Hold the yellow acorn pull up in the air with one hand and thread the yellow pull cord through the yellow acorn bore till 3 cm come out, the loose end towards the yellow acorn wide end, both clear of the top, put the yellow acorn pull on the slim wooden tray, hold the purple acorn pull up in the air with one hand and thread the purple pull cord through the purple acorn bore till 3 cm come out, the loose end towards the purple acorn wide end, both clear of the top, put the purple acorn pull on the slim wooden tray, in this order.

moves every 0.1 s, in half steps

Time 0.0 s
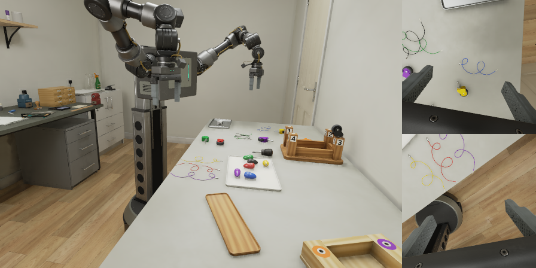C516 R469537477500600500445500417110e411449493 L588538646500600500555500584110e568451703

hold
B501500496
B505500486
B510500472
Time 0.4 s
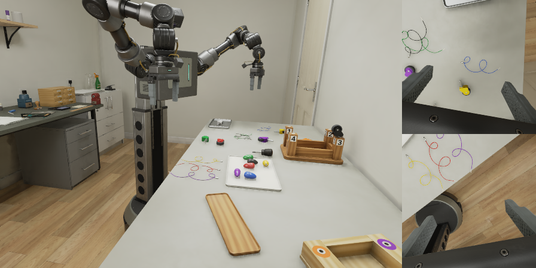C516 R466537476500600500443500418110e410449493 L589538642500600500557500582110e570452700

R500502496 B515499459
R498502495 L501500494 B519499447
R497502497 L501500494 B522499438
B525498430
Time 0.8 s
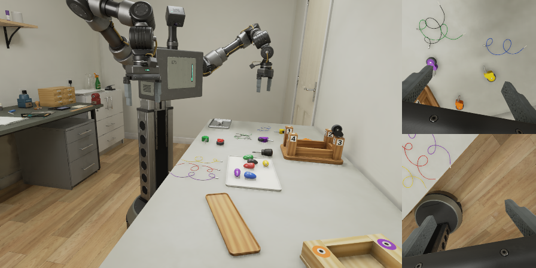C516 R446537469500600500430500429110e395450495 L595538612500600500570500572110e585451676

L499500497 B527498425
B528498425
B527498426
R498500500 B525498430
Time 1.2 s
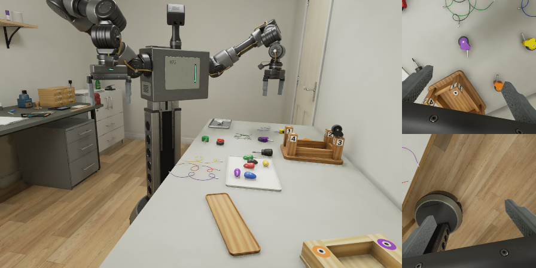C516 R419537464500600500416500446110e374450502 L595538571500600500584500554110e600451636

B524498434
B521499444
B516499455
R502500500 L502500504 B512499467
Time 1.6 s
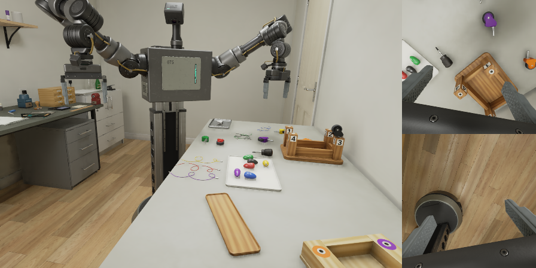C516 R399537465500600500408500460110e360450510 L590538542500600500591500541110e605451604

R504498502 B507500479
hold
L503498506
hold
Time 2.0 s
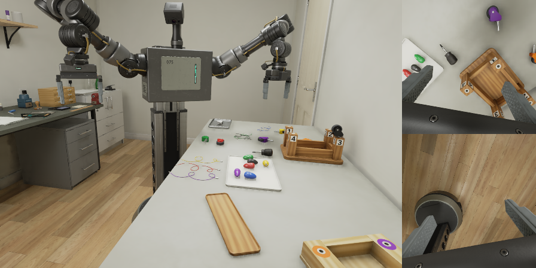C516 R396537466500600500408500462110e357450512 L589538540500600500592500539110e605451597

L500500502
hold
hold
hold
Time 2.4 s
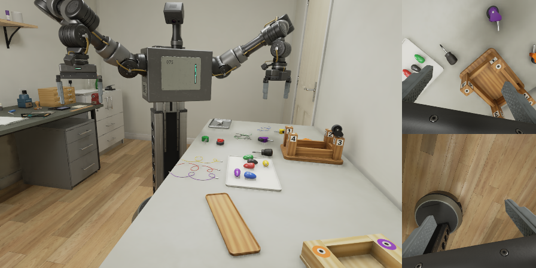C516 R396537466500600500408500462110e357450512 L589538539500600500592500538110e605451598

R502498502
hold
hold
hold
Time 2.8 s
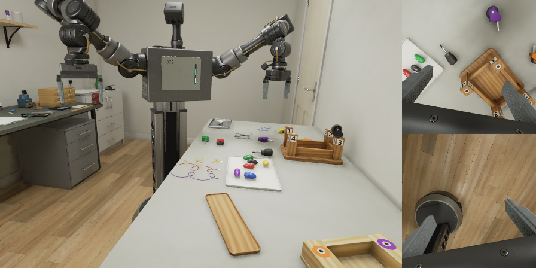C516 R397537466500600500408500462110e358449512 L589538540500600500592500538110e605451597

R486502504502498496500 L501506508494500503500
R471502509503498490500 L502512522485502508500
R444502518504496479500 L507522542473502513500
R424504526503494474497e410550558 L508530555464502516500
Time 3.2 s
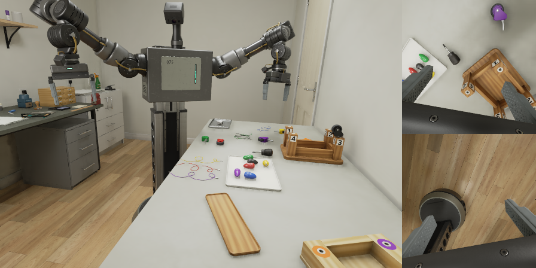C516 R389537468510599502409510460110e350454516 L590541545494599487592511537110e611457608

R415508531504490467500e417546567 L509534561458502519500e556614663
R413510532504490467500e429544566 L509536561456504521500e541642673
R419512531504488467497e442542559 L508536557458504519495e524680660
R439516529503486472500e455540545 L505534544464504516500
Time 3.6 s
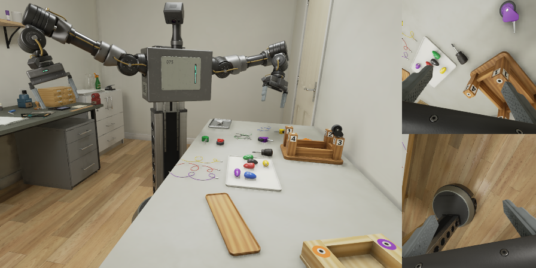C516 R372539474533594507417532454104e334463529 L592548557481589459590532528110e620485642

R453520527501484474500e467532534 L502534534467506514500
R461522526499484476500e477518531 L501534530469506513500e468716554
R475530533497478474493e479518530 L499544530465506514495e438688563
R497544543491470473500e475532531 L499558532459506515500e409664584
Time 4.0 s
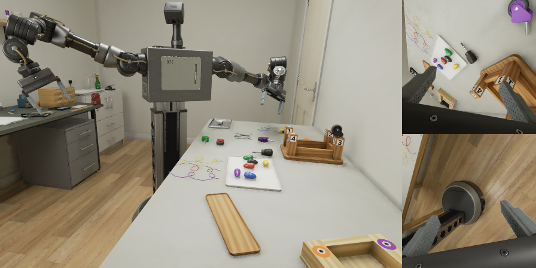C516 R366545480548587511432545442097e328469536 L592556562470574440587547513100e614529655

R533556547485462475485 L496570519459508509492e404628581
R573560540480462484500 L489572491466510502500e429576554
R604560529479464494489 L483568456479512494488e477534507
R621556519480468502500 L480560426494510487500
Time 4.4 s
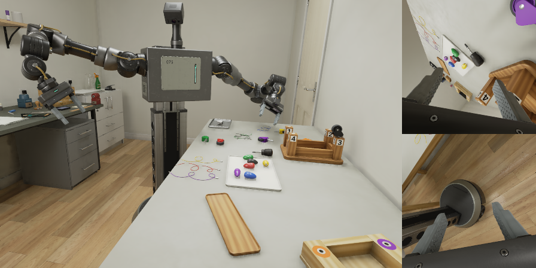C516 R381557488553584513454542422072e324479538 L589570559464560428587548497080e600548665

R614544512483474506492 L479546416506508483492
R597534507485480508500 L480530424514508482500
R579528507489484507500 L483520435516506484500
R571526506489488507493e523658433 L486514443515504486493
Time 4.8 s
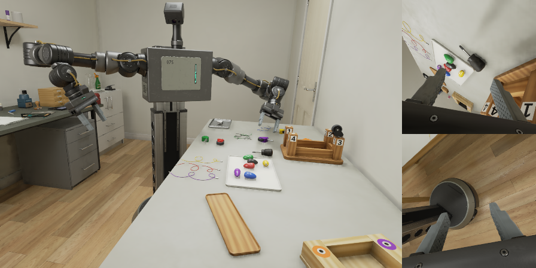C516 R401564490547587512464531412058e324497528 L584576544468569436592539495066e611542650

R567524505491488507500e539638431 L488514447515502488500
R564520501491488507500e545576433 L491510451515502488500
R563518501493488507500e544530439 L491510453515504488500
R563518503493488507494e546514439 L491510453515504488494
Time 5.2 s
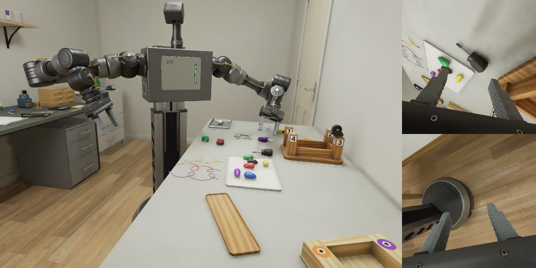C516 R414568491542590510470524408052e332516515 L582579533472578444595532497059e616543630

R573522504493486509500e558508427 L486510443519504486500e502506375
R585526505491486511500e575504415 L482510431523506485500e509470364
R595528502489484511493e593498407 L481512422524506483494e511434360
R601530503489482513500e610494405 L481512420526506483500e505416359
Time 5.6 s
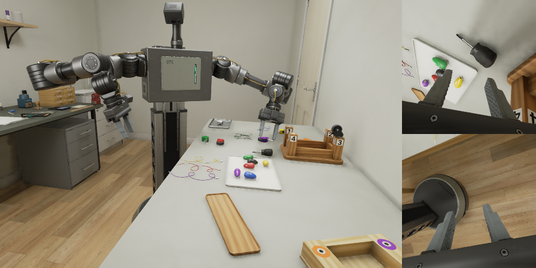C516 R432574491534594508479516404044e347517498 L578582519478588457597522497053e617539604

R605530505490482515494e628488405 L481510418528508481495e488410350
R613532506492480515500e649474409 L478510412530508481500e467406343
R623534505490478517495e668458417 L478512406534510478495e442402335
R627536504490478517500e684444432 L477510404534510478500e415406332
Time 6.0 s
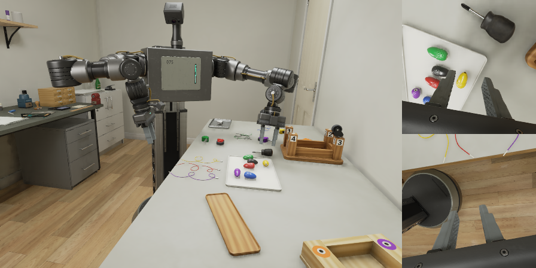C516 R455580492521598505492507401033e377512480 L574584501489597479599510494043e611520572

R625534504490478519494e688434451 L480508408534508480495e392418343
R625534504492476519500e697426476 L481506422528506483500e389434369
R625534504492476519494e693438497 L483504439523506487497e394454399
R615530504494480517500e673466515 L490502461513504491500e425472436
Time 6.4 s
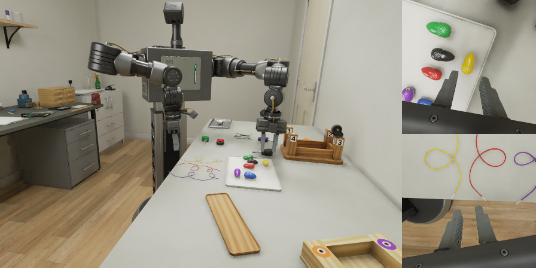C516 R480588493507600502508501400021e416499474 L571585486498600498600501491035e590506545

R601526505496482515494e648476526 L494502479508502495500e454484465
R573518504497486510500e606484527
R549512503497490506500e569490521
R522506502e531498511
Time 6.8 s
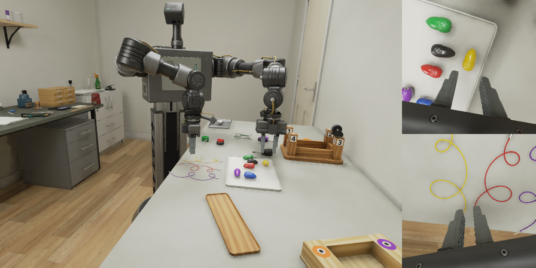C516 R494591493500600500516500401015e440496479 L570585484500600500600500490035e584505541

R508502501e510500503
Re498504498
hold
hold
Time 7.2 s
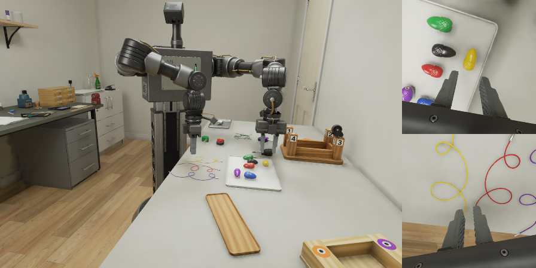C516 R494591493500600500516500401015e441496480 L570585484500600500600500490035e584504541

R501504506 L500510502
R501512512500502500500 L500524504500502500500e502502500
R504522514 L503540508500504500500e506504499
R503530510 L503552510500504500497e504504500
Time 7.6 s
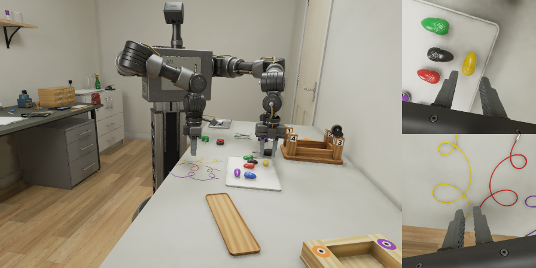C516 R495594495500600500515500401015e442498480 L570591485500600500599500489035e584505541

R501534506 L503554510e502510502
R500534502 L501550506500502500500e496510498
R500528500 L500536504
R500520500 L500524500
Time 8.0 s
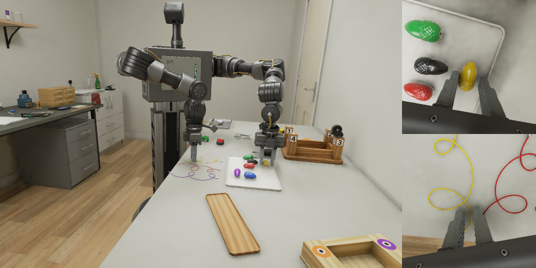C516 R495601496500600500515500401015e443503480 L571600486500600500599500488032e584507541

R500510500 L500510500
hold
hold
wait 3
R500504500 L500500500
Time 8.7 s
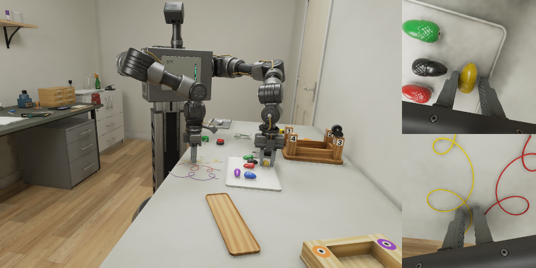C516 R495602496500600500515500401015e443504480 L571601486500600500599500488032e584508541

R498508500
R498510500
R500510500
R500500500
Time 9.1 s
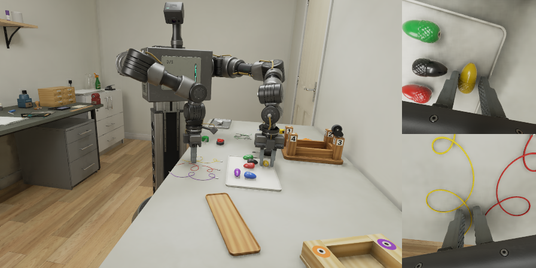C516 R495602496500600500515500401015e443504480 L571601486500600500599500488032e584508541

hold
hold
hold
hold
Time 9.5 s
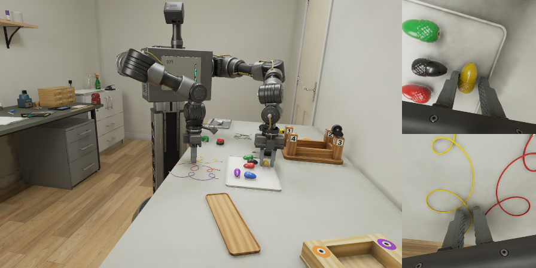C516 R495602496500600500515500401015e443504480 L571601486500600500599500488032e584508541

hold
R500504500
R500506500
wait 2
R500504500
R500502500
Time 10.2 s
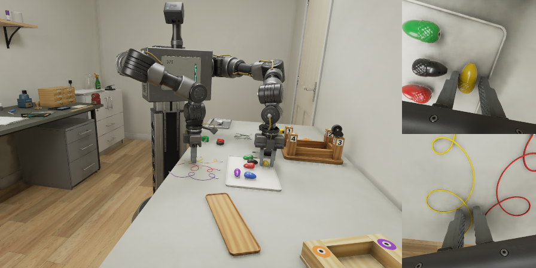C516 R495602496500600500515500401015e444504480 L571601486500600500599500488032e584508541

R504502500
R508502499
R512502501
R512502503500498500500
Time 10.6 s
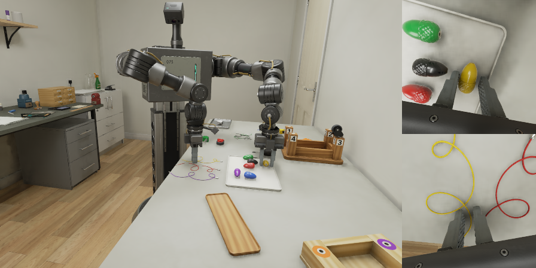C516 R496602496500600500515500401015e444505480 L571601486500600500599500488032e584508541

R510502503
hold
hold
R502502500500500500485 L500500500500500500468
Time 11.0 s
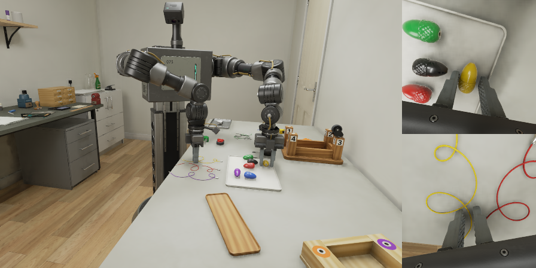C516 R497602496500600500516500401015e446505481 L571601486500600500599500488032e584508541

hold
hold
hold
hold
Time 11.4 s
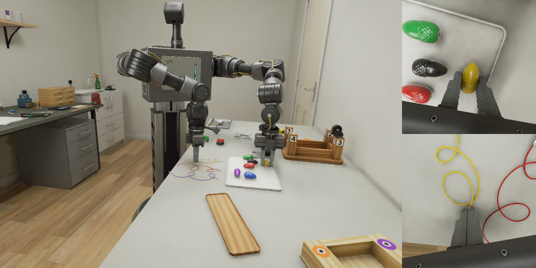C516 R497602496500600500516500401000e446505481 L571601486500600500599500488023e584508541

hold
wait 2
R500496498 L500494500
R500488498 L500486500
R500476500 L500476500
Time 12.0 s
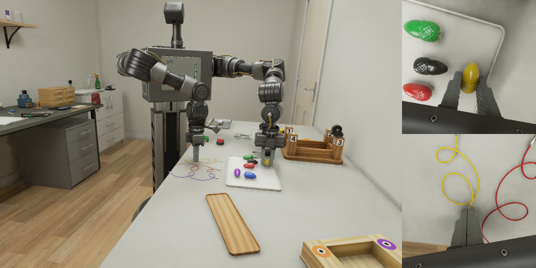C516 R497601496500600500516500401000e446504481 L571599486500600500599500488023e584507541

R498464500 L500468500e502472500
R498452500500498498500 L498458500e500458500
R500440500500496498500 L498452500500502500500e500458502
R500430502502494498500 L494448501500506502500e505460506
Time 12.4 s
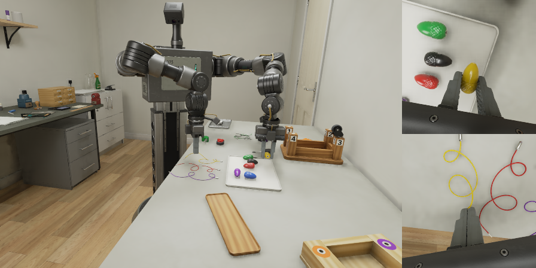C516 R497591496501600500518500402000e444498480 L570591486500600500599500487023e584500541

R502424502504492496500 L494448501498512504500
R500420500503488494500 L494450501497520508500
R502420500503486494500 L490456499495530511500
R502418502503482492500e472442503 L486460498494544515500
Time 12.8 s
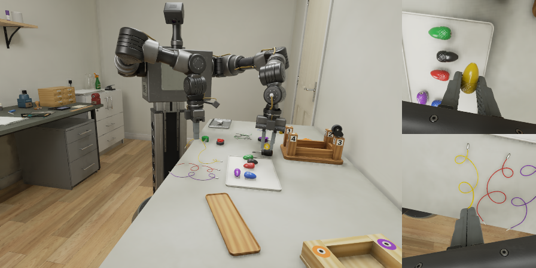C516 R498575496505600502526501403000e439487480 L569581486494600498595505470023e587494544

R504420502505478489500e464444502 L484460498490554517500
R504420502504474485500 L484462498486564520500
R504424502504474483500 L480462498482570520500
R504426502504470483500 L478462498478574522500
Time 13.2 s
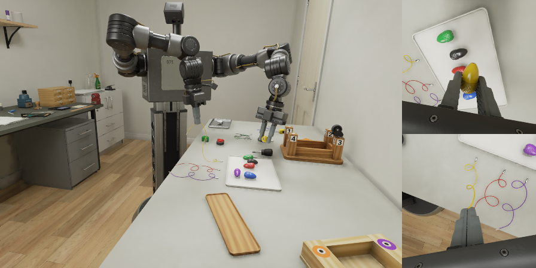C516 R498559496515599507543500410000e431477480 L565573485479598494571511431023e591489548

R504430500504470481500 L478462498474574523500
R506430499502468482500 L477462496470574521500
R504434500502470482500 L475464497468572520500
R504436502500470480500 L474464497464570520500
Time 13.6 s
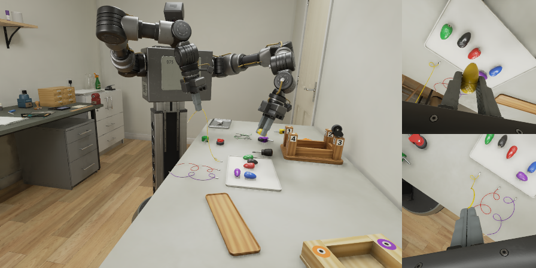C516 R499545496525596513561495421000e422471481 L560566485461591490526500403023e596487553

R504438500500470480500e458476505 L474462499460570518500
R506440499500470480500e462478506 L472464499458566517500
R508442499500470478500 L472464499454566517500
R506446499498470478500 L470466497452564517500
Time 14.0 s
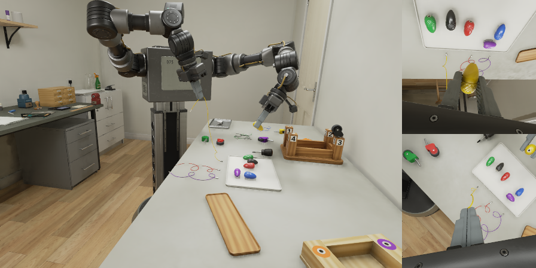C516 R501533496536591519575484436000e414468481 L554559484444582486481471406023e600486557

R504448498496470478500 L470466497449562516500
R506450497495472476500 L468468498445560516500
R506452499495472476500 L468468498441556516500
R506454499495472476500 L466468498439554515500
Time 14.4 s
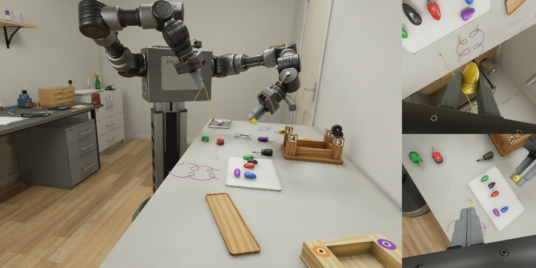C516 R502523496546586524582469453000e407467482 L548552484430569483453436439023e603488561

R508456497493472477500 L466466498437550513500
R506460495493474477500 L466468498435548513500
R506462497493474475500 L464468498433546513500
R508464497491476475500 L464470498431542512500
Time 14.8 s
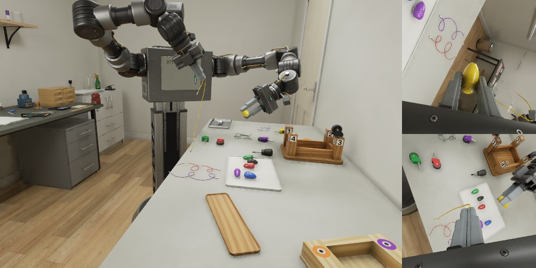C516 R503514495555578529583453470000e402468482 L541545483418554480447416491023e606491564

R506468495491476475500 L462470498429538512500e509522507
R506470497491476473500 L460470498427536512500e507520505
R506472495489476473500 L459470496425532512500
R506476495489478473500e480512500 L457474497425528510500
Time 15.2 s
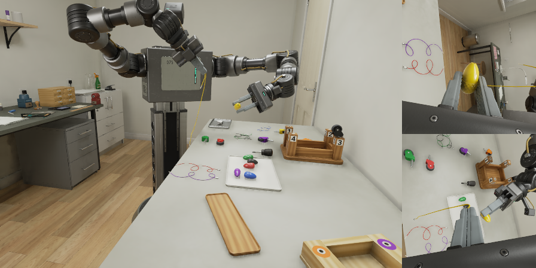C516 R504508494563570534576437488000e397471481 L532540483409536478458422547023e607496565

R508474495489480473500 L457472497423524510500
R508480495489480473500 L458472499423522510500
R506482497487482475500 L456474499421518511500
R504486496490484479500 L455476497420514509500
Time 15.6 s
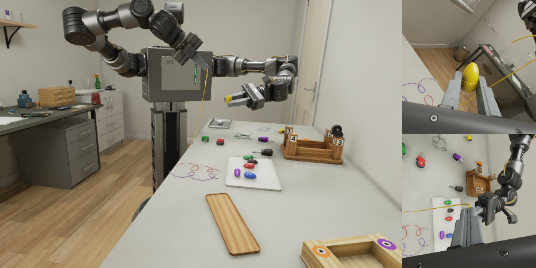C516 R506504493570561537565424503000e394473481 L524534482404518476471458586023e607502563

R504488496492488483500 L455476497420510509500
R504492498495492487500 L458476499424508508500
R502494500497494490500 L460478500431504510500
L466482500441502509500
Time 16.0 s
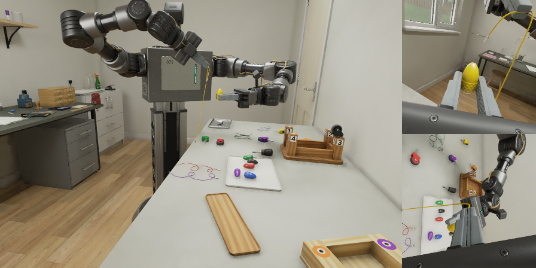C516 R506503493573556540557419510000e392476480 L515530482403500477477505597023e604508560

L472488499453502507500
L482490500466500504500
L486492502478500502500
R500498500498500500500
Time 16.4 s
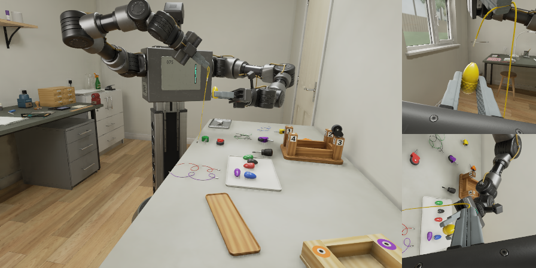C516 R506503493573556540557419510000e392476480 L511528481403493478477525594023e602512558

L498500500496500500500
hold
hold
hold
